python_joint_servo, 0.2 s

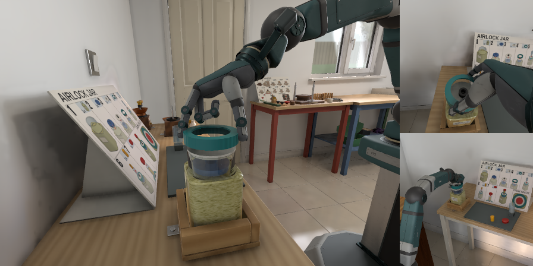R joints -10 31 76 25 46, 763 161 181, 23 48 -84, 91 -43 0, 61, tips 16 -6 125, 16 96 126, 6 45 63. Torso joints 471. Camera 827 453 267, -15 -95 -28, -99 17 -4
arm.servo_j([-0.177, 0.540, 1.332, 0.437, 0.809])
arm.gripper.move(0.061)
arm.move_thumb(0.016, -0.006, 0.125)
arm.move_index(0.016, 0.096, 0.126)
arm.move_middle(0.006, 0.045, 0.063)
torso.move(0.471)

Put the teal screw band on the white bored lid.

arm.servo_j([-0.176, 0.552, 1.343, 0.427, 0.806])
arm.gripper.move(0.046)
arm.move_thumb(0.015, 0.006, 0.127)
arm.move_index(0.016, 0.083, 0.127)
arm.move_middle(0.006, 0.044, 0.064)
